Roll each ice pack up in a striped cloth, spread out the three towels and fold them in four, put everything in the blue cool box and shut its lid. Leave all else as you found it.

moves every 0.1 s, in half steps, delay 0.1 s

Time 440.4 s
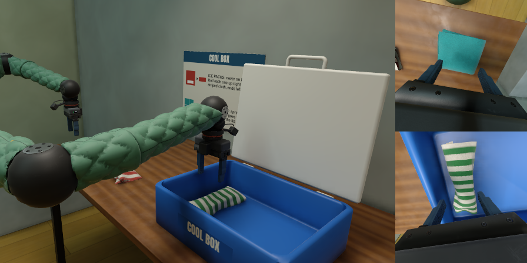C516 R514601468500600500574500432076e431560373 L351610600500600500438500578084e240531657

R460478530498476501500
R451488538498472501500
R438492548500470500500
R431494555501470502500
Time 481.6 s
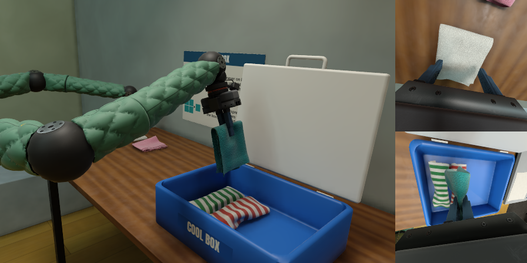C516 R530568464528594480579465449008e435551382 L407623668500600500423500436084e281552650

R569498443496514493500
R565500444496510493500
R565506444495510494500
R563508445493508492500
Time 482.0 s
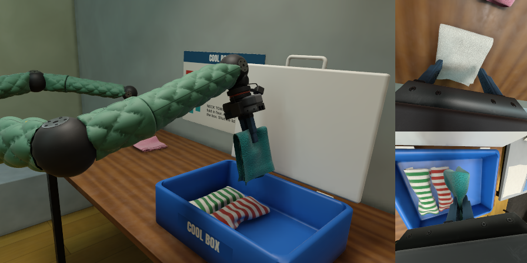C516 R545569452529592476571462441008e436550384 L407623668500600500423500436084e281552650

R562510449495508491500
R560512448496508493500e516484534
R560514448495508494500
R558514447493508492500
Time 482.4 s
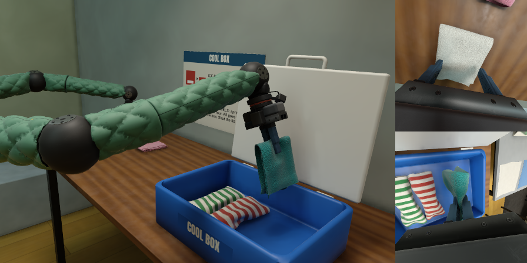C516 R559573440531590471566457438008e438549387 L407623668500600500423500436084e281552650

R553518451495508491500
R552520453495508491500
R543516461496508493500
R529508475
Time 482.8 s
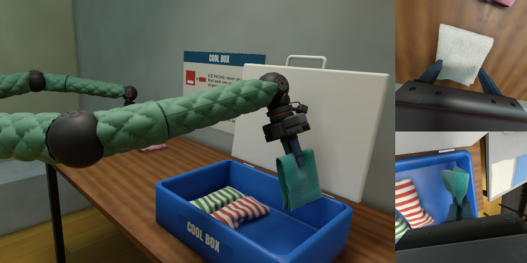C516 R572578428533588465560452436008e440548391 L407623668500600500423500436084e281552650

R514500488497502497500
hold
hold
hold
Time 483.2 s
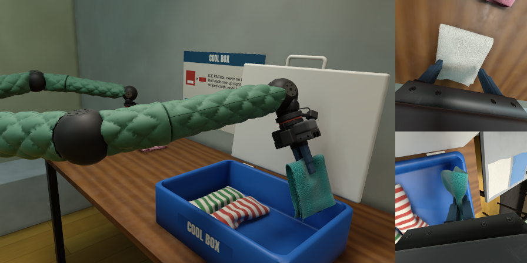C516 R576579425533587463558450436008e441548394 L407623668500600500423500436084e281552650

R497496500
hold
R496494501
R494494502
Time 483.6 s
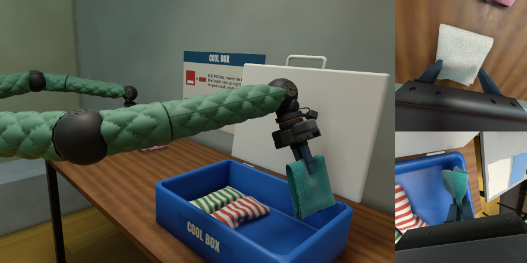C516 R576579425533587463558450436008e441548394 L407623668500600500423500436084e281552650

hold
hold
hold
hold
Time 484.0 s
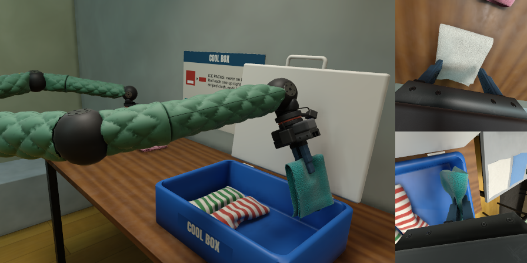C516 R576579425533587463558450436008e441548394 L407623668500600500423500436084e281552650

hold
hold
hold
R499504496
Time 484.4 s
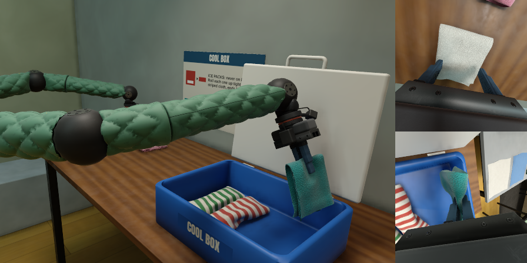C516 R576579425533587463558450436008e441548394 L407623668500600500423500436084e281552650

R503516492
R509530487
R512536487
R511536488
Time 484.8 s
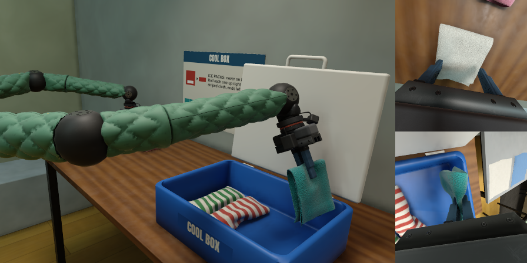C516 R577583424533587463558450436008e442549395 L407623668500600500423500436084e281552650

R506536492
R500532494e512502526
R497532497
R497528500
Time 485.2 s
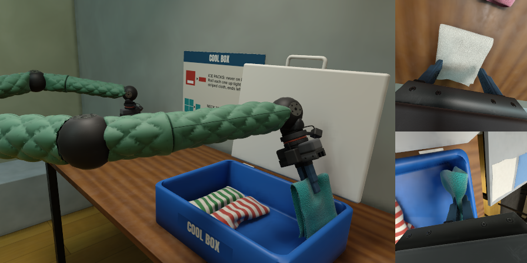C516 R580592422533587463558450436008e442551395 L407624668500600500423500436084e281552650

R494528502
R491524505
R488520508
R484518512
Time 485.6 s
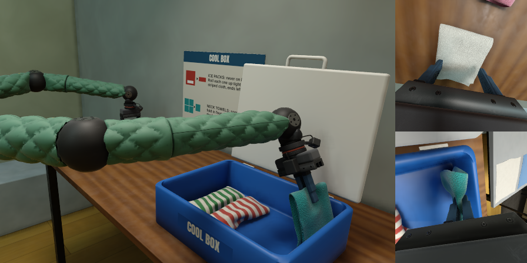C516 R580599422533587463558450436008e442552395 L407623668500600500423500436084e281552650

R479514518
R476512521
R477512522
R477514520
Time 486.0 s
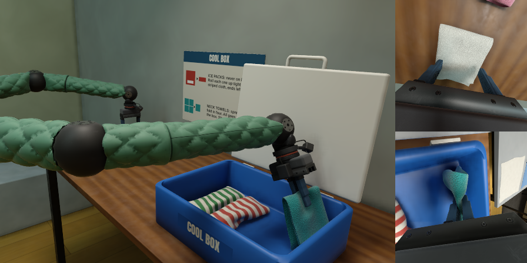C516 R576603426533587463558450436008e441554392 L407623668500600500423500436084e281552650

R479516518
R480516517
R480516517
R480516517
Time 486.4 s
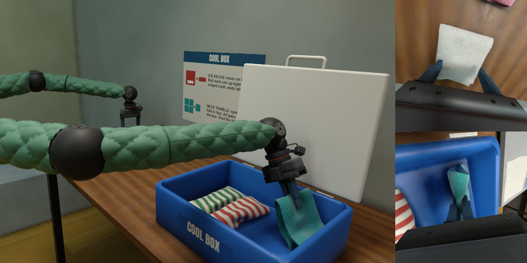C516 R572608430534587463558450436008e441555391 L407623668500600500423500436084e281552650

R482516516
R483516517
R483516514
R483516514
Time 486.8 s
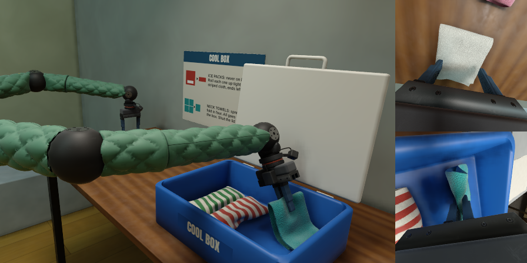C516 R569612434533587463558450436008e440557390 L407623668500600500423500436084e281552650

R485516513
R486516512
R485516510
R487514509
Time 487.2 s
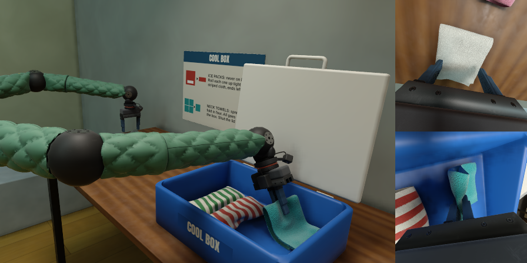C516 R567617437533587463558450436008e440558389 L407623668500600500423500436084e281552650

R490514506
R490514506
R490512506
R491510505
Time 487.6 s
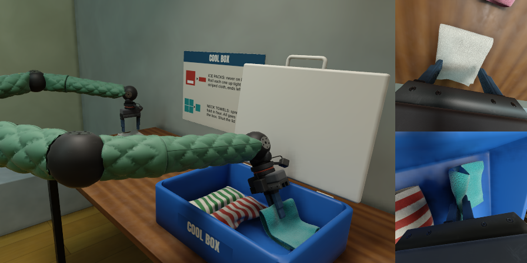C516 R565621438533587463558450436008e440558389 L407623668500600500423500436084e281552650

R494506502
Re510492523
hold
hold
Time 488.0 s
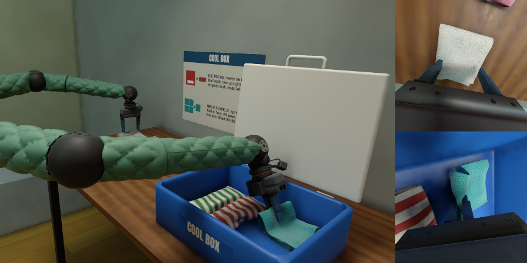C516 R564623439533587463558450436008e440558389 L407623668500600500423500436084e281552650

hold
R497494500500500500507
R498494501499500498528
R497492503
R494490502500502500521
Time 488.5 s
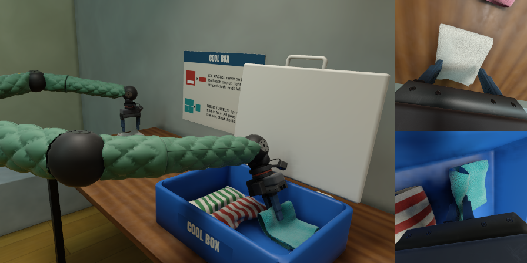C516 R564623439534587463558450436018e440558389 L407623668500600500423500436084e281552650

R491488505
R490486506502500499504
R488482508
R487480509500500500500
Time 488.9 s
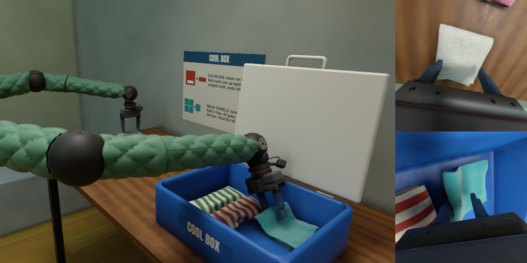C516 R563621440534587463558450435043e440558389 L407623668500600500423500436084e281552650

R486478512501500502500
R488474510503500503503
R488470510504500505500
R486464512504500505500
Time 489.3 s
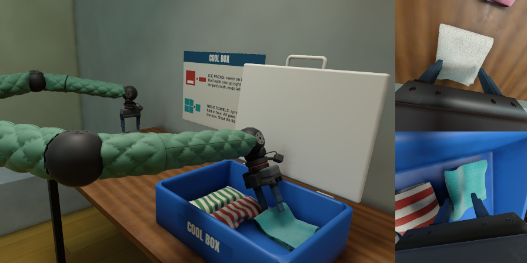C516 R561618443533587464558451435046e439557388 L407623668500600500423500436084e281552650

R486460512505500503500
R485458510507500505505
R482456507508498509500
R481450506509496511504
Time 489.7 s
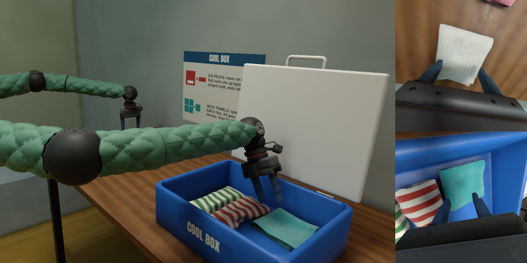C516 R559611445530590467560456433051e439556387 L407623668500600500423500436084e281552650

R479446503512496511500
R476442503512494511503
R473438499512494511500
R472434498510494512500
